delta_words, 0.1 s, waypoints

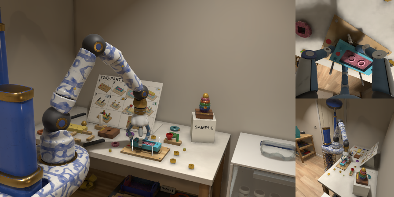R -16 660 1442, 0 100 0, 93 0 -38, 62, tips 0 -37 146, 34 20 146, -34 20 146. Base. Camera 708, 1 29 96, 100 -4 0

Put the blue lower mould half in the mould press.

R left 1 ccw 1 tipright 1 close 15t500509498i483493495m518493495 B500500500
